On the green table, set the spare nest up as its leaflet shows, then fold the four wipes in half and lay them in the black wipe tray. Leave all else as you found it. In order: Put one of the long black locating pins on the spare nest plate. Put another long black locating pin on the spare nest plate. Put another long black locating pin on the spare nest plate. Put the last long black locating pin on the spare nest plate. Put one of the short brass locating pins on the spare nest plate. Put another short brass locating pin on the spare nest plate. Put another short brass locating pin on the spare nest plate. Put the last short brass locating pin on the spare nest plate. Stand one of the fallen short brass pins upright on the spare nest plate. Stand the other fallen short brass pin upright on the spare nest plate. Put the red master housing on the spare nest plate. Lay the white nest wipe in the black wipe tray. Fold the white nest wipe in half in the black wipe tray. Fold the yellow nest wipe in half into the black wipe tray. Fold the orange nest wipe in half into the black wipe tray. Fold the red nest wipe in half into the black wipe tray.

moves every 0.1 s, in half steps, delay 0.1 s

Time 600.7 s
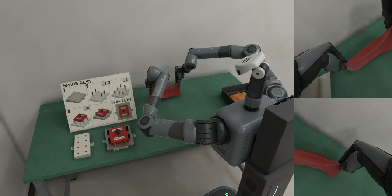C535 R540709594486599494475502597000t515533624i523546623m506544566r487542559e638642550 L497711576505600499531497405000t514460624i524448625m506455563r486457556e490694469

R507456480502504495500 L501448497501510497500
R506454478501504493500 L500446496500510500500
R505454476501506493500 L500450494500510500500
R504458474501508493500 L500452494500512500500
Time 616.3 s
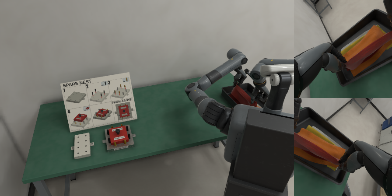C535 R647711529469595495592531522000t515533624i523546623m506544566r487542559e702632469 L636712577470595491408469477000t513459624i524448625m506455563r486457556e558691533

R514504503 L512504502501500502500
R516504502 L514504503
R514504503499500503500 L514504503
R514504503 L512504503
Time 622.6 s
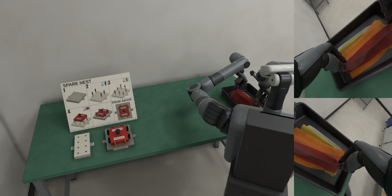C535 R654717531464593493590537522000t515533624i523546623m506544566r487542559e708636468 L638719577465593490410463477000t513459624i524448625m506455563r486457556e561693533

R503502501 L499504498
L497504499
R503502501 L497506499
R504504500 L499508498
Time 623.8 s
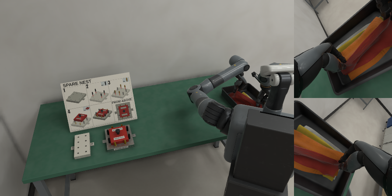C535 R658720532464593493590536522000t515533624i523546623m506544566r487542559e710638468 L638724577465593490410463478000t513459624i524448625m506455563r486457556e561695532

R514508503501500497500 L508504503501500497500
R513508501501500497500 L510504502501502497500
R512510502501500497500 L507504501501502497500
R510510502501500497500 L507504501501500497500
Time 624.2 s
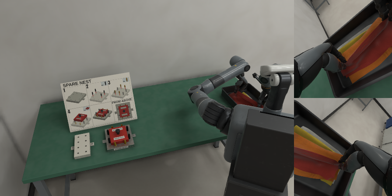C535 R661722533466594494591535522000t515533624i523546623m506544566r487542559e710639468 L641725577467594491409465478000t513459624i524448625m506455563r486457556e562696532

R508510503500500496500 L505504502500500496500
R507508501500500496500 L505504502500500496500
R507508501501500497500 L505504502501500497500
R509508501501500497500 L504502500501500497500
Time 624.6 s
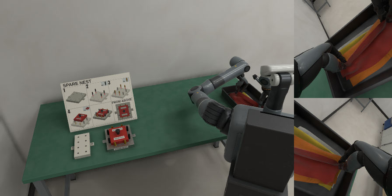C535 R663724534468595494592532522000t515533624i523546623m506544566r487542559e710639468 L642726578469595491408468478000t513459624i524448625m506455563r486457556e562697532

R509508501501500497500 L504502500501500497500
R504506500501500497500 L503502501501500497500
R502504499501500497500 L503502501501500497500
R504504498
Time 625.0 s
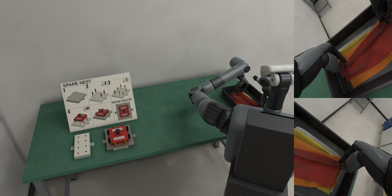C535 R665726534470595495593530523000t515533624i523546623m506544566r487542559e710640468 L643727578471595491407470477000t513459624i524448625m506455563r486457556e562698532

R504502500499500498500 L502500499
hold
R500500500
hold
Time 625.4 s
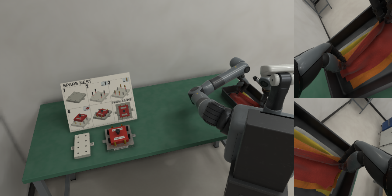C535 R665726534471596495593529522000t515533624i523546623m506544566r487542559e710640469 L643727578471595492407470477000t513459624i524448625m506455563r486457556e562698532

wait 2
L500500500501500497500
R502500499501500497500
R503500501502500495500 L498500501500500496500
R504502500502498495500 L498498501501500493500
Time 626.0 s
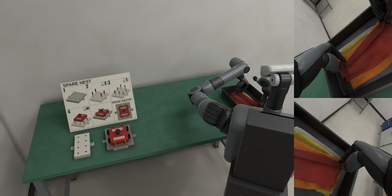C535 R665727534472596495593528522000t515533624i523546623m506544566r487542559e709640469 L643727578473596492407471477000t513459624i524448625m506455563r486457556e562698532

R505502502501498493500 L497500499501500493500
R505500502501500493500 L499500498502500495500e486500497
R507500501501500493500 L499500498501500493500
R507500501501500493500 L499500498501500493500
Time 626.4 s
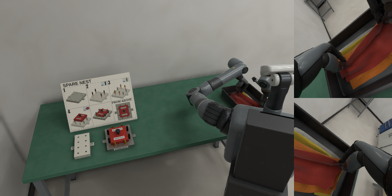C535 R666727535477597496594524523000t515533624i523546623m506544566r487542559e708639469 L643727578477597493406476477000t513459624i524448625m506455563r486457556e559699531

R506502500501500493500 L499500498501500493500
R504502500502500495500 L500500500502500495500
R503500501502500495500 L498500501500500496500
R503500501 L498500501501500497500
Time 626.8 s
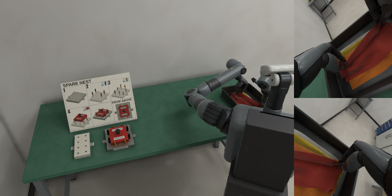C535 R668727535481598497595519524000t515533624i523546623m506544566r487542559e707638470 L643727578482598494405481476000t513459624i524448625m506455563r486457556e557700530

hold
Rt503512497i500494498
Rt503513496i499493497m500500499r500500499
Rt503514496i499492496m500501498r500501498
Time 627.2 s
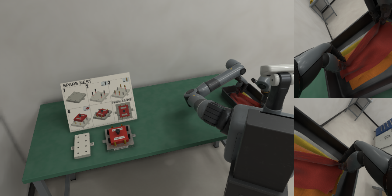C535 R668727536483598498596517524000t515533624i523546623m506544566r487542559e706638470 L643727578483598494404482476000t513459624i524448625m506455563r486457556e556700530

Rt503515495i499490495
Rt503515496
Rt503510497i500494497m500500501r500500501 L502500499t505490497i499511496m500501502r500500501
R502498499t502499499i500507501m500499505r500498504 L504498500t504506500i501495500m500501505r500501505
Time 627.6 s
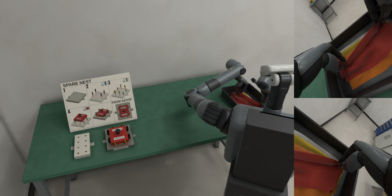C535 R668727536483598498596517524000t515535624i524548624m506545564r486543557e706638470 L643727578483598494404482476000t513459624i524448625m506455563r486457556e556700530

Rt502489500i502520502m500499508r500500506 L505498502t504520500i502481500m500501510r500502508
R502498499t502486500i502522501m500500506r500498507 L505500502t503523500i502477500m500499508r500500507
Ri502517500m500500506r500499505 L506500500i502481499m500500506r500501506
R500496500r500499504 L506498500i501492499m500500503
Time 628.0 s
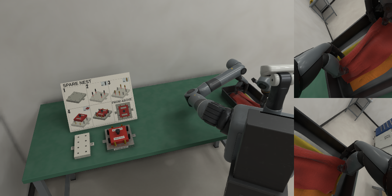C535 R669727535483598498596517524017t517524624i525569625m506544572r487541565e706638470 L645727578483598494404482476022t517480624i526427625m506455573r487459565e557700530

Rt500498500i500502500 L507498501t500502500
R502498499r500500501 L507500501
R503498501 L506498500
L504498500
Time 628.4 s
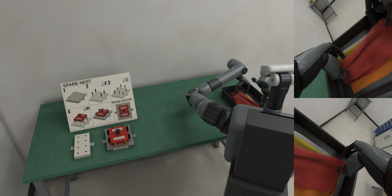C535 R669726535483598498596517524020t517521624i526571625m506544575r487541567e707638470 L646727578483598494404482476025t516482624i526425625m506456575r487460567e559700530

R500498500 L505498502
R500498500 L505498502
R502498499 L505498502
R502498499 L507500501
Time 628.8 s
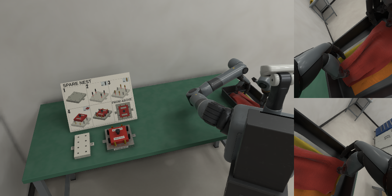C535 R669726536483598498596517524020t517521624i526571625m506544575r487541567e707638470 L647727579483598494404482476025t516482624i526425625m506456575r487460567e560700531

R502498499 L506500500
L506500500
R500498500
hold
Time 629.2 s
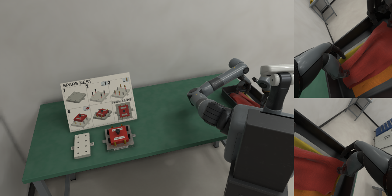C535 R669726535483598498596517524020t517521624i526571625m506544575r487541567e707638469 L648727579483598494404482476025t516482624i526425625m506456575r487460567e561699531

hold
R500498500
hold
R500496500 L500500500501500497500
R500496500
R500494500501500497500 L499500498501500497500
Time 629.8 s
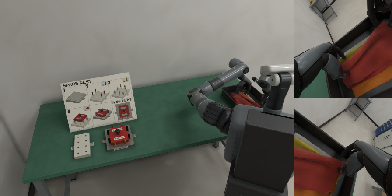C535 R669725536483598498596517524020t517521624i526571625m506544575r487541567e707637469 L648727579484599495404483476025t516482624i526425625m506456575r487460567e561700531

R500492500e491490499 L499500498500500496500
R499492498 L499500498500500496500
R499492498499500498500 L502500499500500496500
R500490500501500497500 L502502499502500495500
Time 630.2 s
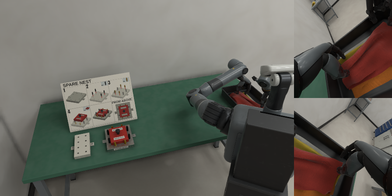C535 R669724536484599498596516524020t517521624i526571625m506544575r487541567e706636469 L648727579487599495404486476025t516482624i526425625m506456575r487460567e559700530

R500488500501500497500 L501504497502500495500
R499488498500500496500 L498502496502500495500
R499488498 L499502498501500493500
R497488499 L499502498501500493500
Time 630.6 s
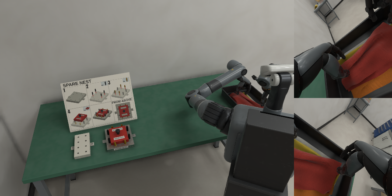C535 R670721536486599499596514524020t517521624i526571625m506544575r487541567e705635469 L649727578491599496403490476025t516482624i526425625m506456575r487460567e558702530

R498488501501500497500 L501502497502500495500
R497488499 L502502499502500495500
R497488497501500497500 L499502498500500496500
R497488497 L501502497500500496500
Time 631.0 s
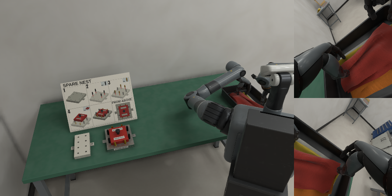C535 R669719535488599499596512524020t517521624i526571625m506544575r487541567e704633468 L649728578496600498403495476025t516482624i526425625m506456575r487460567e555704528

R497488497501500497500 L506502498502500495500
R497488497 L511502500500500496500
R497488497499500498500 L513500501
R497488497499500498500 L516500502
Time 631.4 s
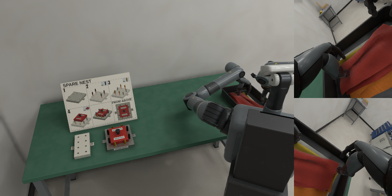C535 R668716535490599500596510524020t517521624i526571625m506544575r487541567e704632468 L650728578499600498403498476025t516482624i526425625m506456575r487460567e555705528

R497488497501500497500 L516500502502500499500
R497490497 L516500502
R497490497501500497500 L513500501501500497500
R499492498 L512500502
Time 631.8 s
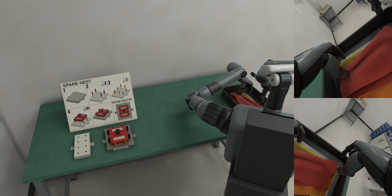C535 R668714534491600500597508524020t517521624i526571625m506544575r487541567e703630467 L654728578499600498403499476025t516482624i526425625m506456575r487460567e559705529

R499494498 L509500501
R499494498 L509500501
R499494498499500498500 L506500500
L504500500
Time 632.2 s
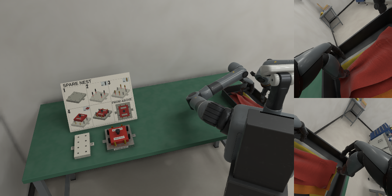C535 R667712534492600500597508524020t517521624i526571625m506544575r487541567e703630467 L656729578500600499403500476025t516482624i526425625m506456575r487460567e560705529

R498498501
hold
hold
hold
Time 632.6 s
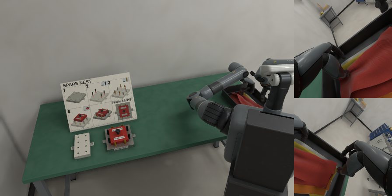C535 R667712534493600500597507524020t517521624i526571625m506544575r487541567e702630467 L657729579500600499403500476025t516482624i526425625m506456575r487460567e560705529

L500496500
L500494500
L497490499
L497484499
L496478500
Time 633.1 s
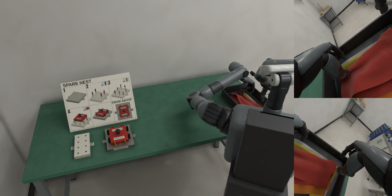C535 R667712534493600500597507524020t517521624i526571625m506544575r487541567e702630467 L656727579500600499403500476025t516482624i526425625m506456575r487460567e560704529

L494476500
L488478498
L483482496
L476492495
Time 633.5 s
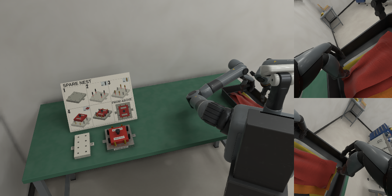C535 R667712534493600500597507524020t517521624i526571625m506544575r487541567e702630467 L655723578500600499403500476025t516482624i526425625m506456575r487460567e559703530

L472498495
L469500494
L469498494
L471500493
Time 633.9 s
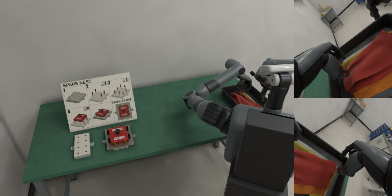C535 R667712534493600500597507524020t517521624i526571625m506544575r487541567e702630467 L649721577500600499403500476025t516482624i526425625m506456575r487460567e554703528

L471500493
L471500493
L474498494
L479500496
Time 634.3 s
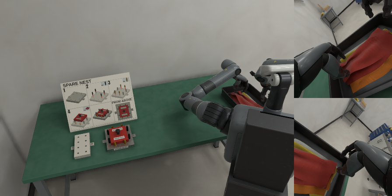C535 R667712534493600500597507524020t517521624i526571625m506544575r487541567e702630467 L642721576500600499403500476025t516482624i526425625m506456575r487460567e548704527

L483500496
L488500497
L493500499
hold
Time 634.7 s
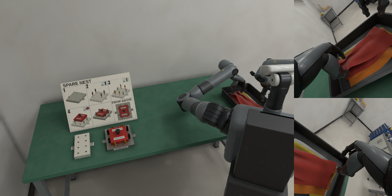C535 R667712534493600500597507524020t517521624i526571625m506544575r487541567e702630467 L638721575500600499403500476025t516482624i526425625m506456575r487460567e545704525

hold
L500500500
L500502500499500498500
L499502498501500497500
L499502498500500496500
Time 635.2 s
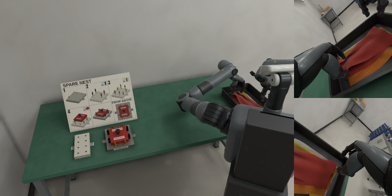C535 R667712534493600500597507524020t517521624i526571625m506544575r487541567e702630467 L638722575501600498403501476025t516482624i526425625m506456575r487460567e545704525

L497504499502500495500
L497506499501500493500
L500506500501500493500
L499508498503500492500
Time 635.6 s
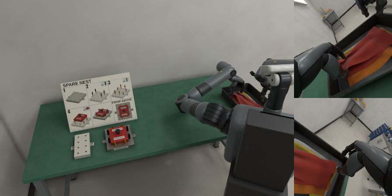C535 R667712534493600500597507524020t517521624i526571625m506544575r487541567e702630467 L638723575505600499403505476025t516482624i526425625m506456575r487460567e543706524

L499508498502500490500
L497506499502500490500
L497506499502500490500
L497508499502500490500
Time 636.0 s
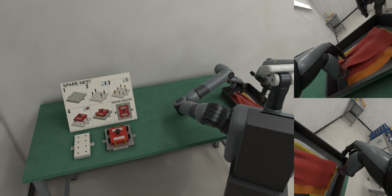C535 R667712534493600500597507524020t517521624i526571625m506544575r487541567e702630467 L638724575512599502404512476025t516482624i526425625m506456575r487460567e540708521

L499508498503500492500
L498508496503500492500
L498508496502500490500
L499510498502500490500
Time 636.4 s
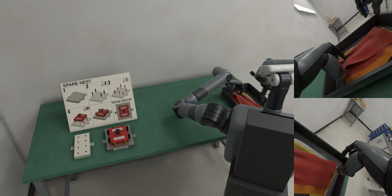C535 R667712534493600500597507524020t517521624i526571625m506544575r487541567e702630467 L638726574519598504405519477025t516482624i526425625m506456575r487460567e538711519

L500508500501500491500
L502506499501500493500
L509504501502500495500
L513504501500500496500
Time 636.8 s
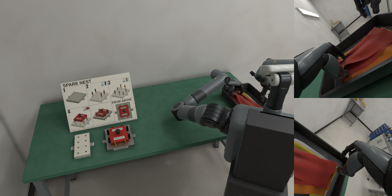C535 R667712534493600500597507524020t517521624i526571625m506544575r487541567e702630467 L638728574525597505406525477025t516482624i526425625m506456575r487460567e536714516

L514502503
L512500502501500497500
L509500501
L504500500
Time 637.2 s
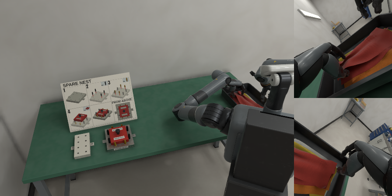C535 R667712534493600500597507524020t517521624i526571625m506544575r487541567e702630467 L641728575527596505407528477025t516482624i526425625m506456575r487460567e538715516

L503500501
hold
L500500500
hold
Lt501496500i500502501
Lt501493500i500504501
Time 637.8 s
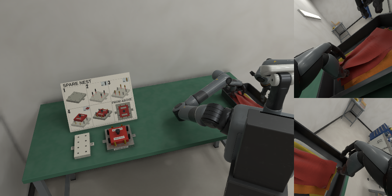C535 R667712534493600500597507524020t517521624i526571625m506544575r487541567e702630467 L642728575527596505407528477024t517481624i526425625m506456575r487460567e539715516

Lt500494500
Lt500495500i500507500
L497500499t499495500i499507500
Lt500495500i499507500
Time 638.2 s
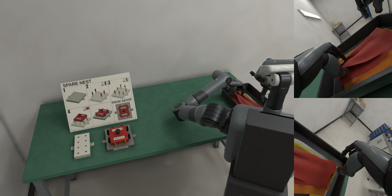C535 R667712534493600500597507524020t517521624i526571625m506544575r487541567e702630467 L642728575527596505407528477015t517475624i525431625m506456575r487460567e539715516

Lt500496500i499507500
Lt500495500i499507500
Lt500495499i499508499
Lt500495499i499508499
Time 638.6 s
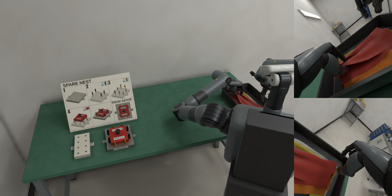C535 R667712534493600500597507524020t517521624i526571625m506544575r487541567e702630467 L641728575527596505407528477004t517468624i525441625m506456575r487460567e538715516

Lt500495500i499507500
Li499505500
Lt500497501i499506499
Lt500495500i499507498
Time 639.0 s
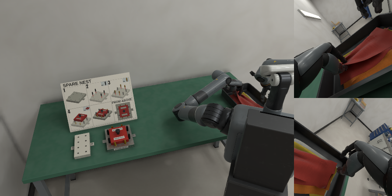C535 R667712534493600500597507524020t517521624i526571625m506544575r487541567e702630467 L641728575527596505407528477000t517464624i524448625m506456575r487460567e538715516

Lt500494500
Lt500492499
Lt501494498
Lt502489496i499511496m500500498r500500499
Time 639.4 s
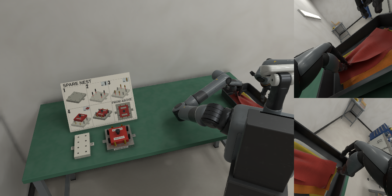C535 R667712534493600500597507524020t517521624i526571625m506544575r487541567e702630467 L641728575527596505407528477000t516463625i524449625m506456575r487460567e538715516

Lt502484494i499516493m500500497r500500497
Lt503482494i499516493
Lm500500497r500500497
Lm500500497r500500497
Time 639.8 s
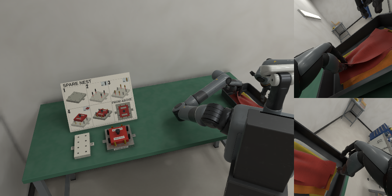C535 R667712534493600500597507524020t517521624i526571625m506544575r487541567e702630467 L641728575527596505407528477000t515462624i524450625m506456572r487460564e538715516

Lm500500497r500500497
Lm500500497r500500497
Lm500500497r500500497
L497498499m500500497
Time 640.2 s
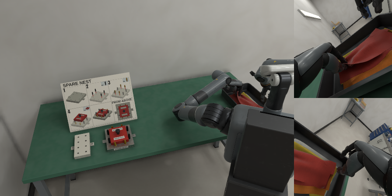C535 R667712534493600500597507524020t517521624i526571625m506544575r487541567e702630467 L641728575527596505407528477000t515462624i524450625m506456568r487460560e538715516

Lm500500497r500499498
Lm500500497r500499498
Lm500499498
L498500501r500499499
hold
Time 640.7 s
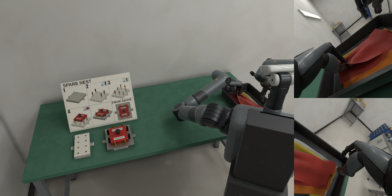C535 R667712534493600500597507524020t517521624i526571625m506544575r487541567e702630467 L641728575527596505407528477000t515462624i524450625m506455564r487459557e538715516

L497500499r500499499
hold
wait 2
L497498499
hold
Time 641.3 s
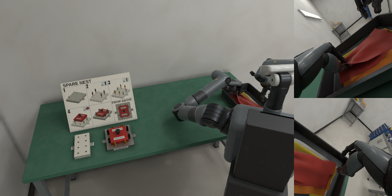C535 R667712534493600500597507524020t517521624i526571625m506544575r487541567e702630467 L641728575527596505407528477000t515462624i524450625m506455564r486458556e538715516

hold
hold
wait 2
L500496500
L502494499501500502500
